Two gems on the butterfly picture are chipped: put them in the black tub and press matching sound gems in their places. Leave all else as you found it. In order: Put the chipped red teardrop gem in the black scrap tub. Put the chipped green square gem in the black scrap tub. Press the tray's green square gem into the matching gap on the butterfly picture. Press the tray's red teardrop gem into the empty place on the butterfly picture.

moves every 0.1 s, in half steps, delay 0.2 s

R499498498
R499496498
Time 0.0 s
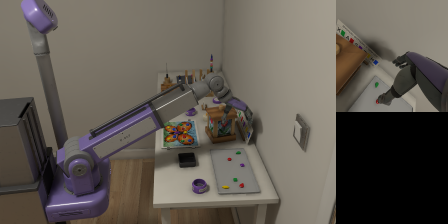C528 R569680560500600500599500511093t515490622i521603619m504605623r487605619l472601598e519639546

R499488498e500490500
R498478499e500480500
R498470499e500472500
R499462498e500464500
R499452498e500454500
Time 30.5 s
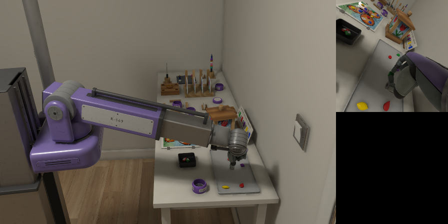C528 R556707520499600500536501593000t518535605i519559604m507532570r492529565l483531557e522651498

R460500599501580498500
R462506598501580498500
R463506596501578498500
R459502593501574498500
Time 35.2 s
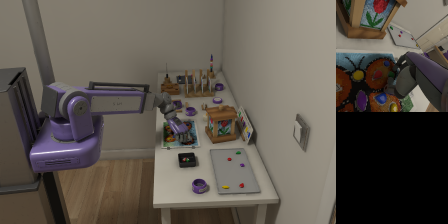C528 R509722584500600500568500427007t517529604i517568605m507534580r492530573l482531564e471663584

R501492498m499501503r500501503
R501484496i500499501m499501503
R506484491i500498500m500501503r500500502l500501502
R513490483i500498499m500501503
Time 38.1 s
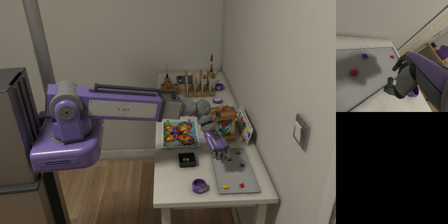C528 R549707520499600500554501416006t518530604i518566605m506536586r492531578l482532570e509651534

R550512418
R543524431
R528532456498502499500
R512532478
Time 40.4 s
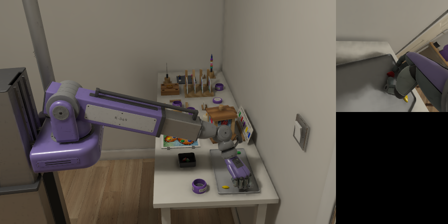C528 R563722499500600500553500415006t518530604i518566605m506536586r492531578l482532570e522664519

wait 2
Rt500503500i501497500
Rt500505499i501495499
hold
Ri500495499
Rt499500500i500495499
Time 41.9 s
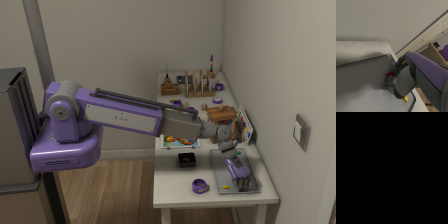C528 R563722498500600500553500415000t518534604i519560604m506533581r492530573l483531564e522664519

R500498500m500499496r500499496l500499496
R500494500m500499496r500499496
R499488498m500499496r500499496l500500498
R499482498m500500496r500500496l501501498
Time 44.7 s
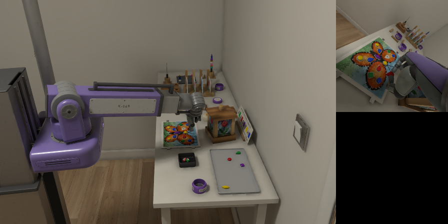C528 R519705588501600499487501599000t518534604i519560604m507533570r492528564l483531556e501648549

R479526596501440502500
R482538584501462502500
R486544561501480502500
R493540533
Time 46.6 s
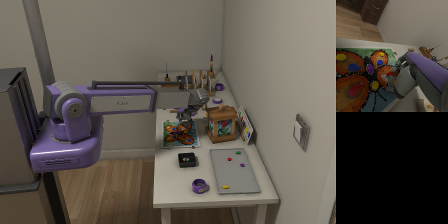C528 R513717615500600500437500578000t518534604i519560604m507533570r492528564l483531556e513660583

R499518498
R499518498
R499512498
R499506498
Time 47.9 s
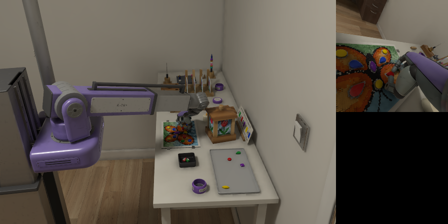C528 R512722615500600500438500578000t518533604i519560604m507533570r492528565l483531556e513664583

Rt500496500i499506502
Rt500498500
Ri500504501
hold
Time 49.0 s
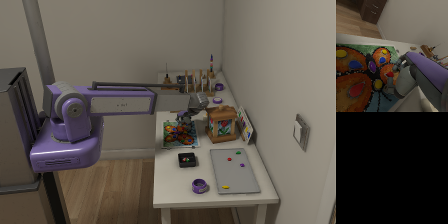C528 R512720615500600500438500578006t518529605i518568605m507533570r492528565l483531556e512663583

R484500512m500502511l499501510
R490506508m500502509r499503506l500500505
R495508503m500502506r500502505l501500506
R498508499m500501503r500501503l500501505
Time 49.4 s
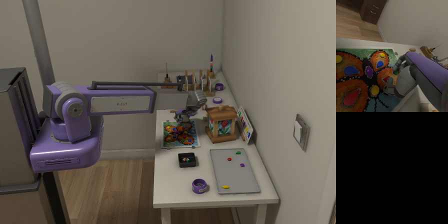C528 R510720618500600499438500578006t518529605i518566605m507535582r491530572l482531564e510663585

R501508498t499500500m500501502r500501503l500501504
Rr500500502
Rt499500501l500501502
Rl500501502
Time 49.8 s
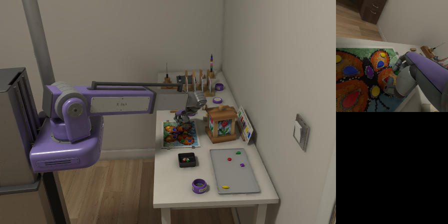C528 R510721618500600499438501578006t518530603i518566605m507536586r491531577l482532569e510663585

Rt499500502
R498494499
R498476499
R497454497
R490436489
R482430481m500500501
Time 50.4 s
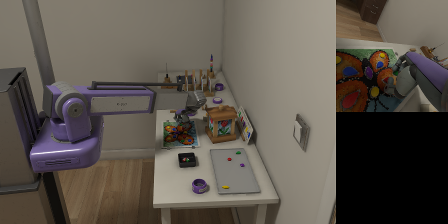C528 R510718618500600499438500578006t517530604i518566605m507536586r491531578l482532570e510659585

R474434473
R473444470
R475456475
R482472481
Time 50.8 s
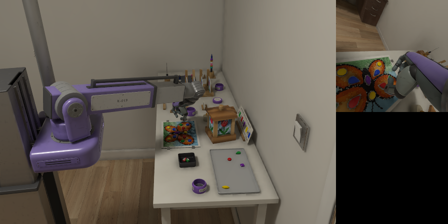C528 R506704614500600500438500578006t517530605i518566605m507536587r491531578l482532570e505648580

hold
hold
hold
R499498498
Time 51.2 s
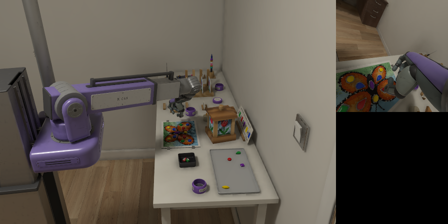C528 R503699611500600500438500578006t517530605i518566605m507536587r491531578l482532570e502645578

hold
hold
hold
hold
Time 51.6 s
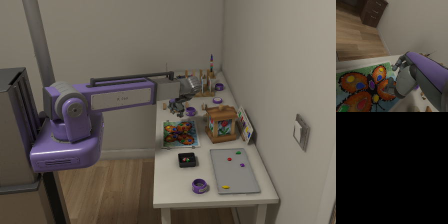C528 R503699611500600500438500578006t517530605i518566605m507536587r491531578l482532570e502645578

hold
hold
hold
hold
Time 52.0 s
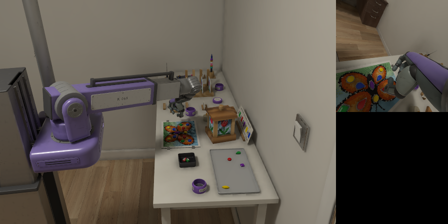C528 R503699611500600500438500578006t517530605i518566605m507536587r491531578l482532570e502645578

done
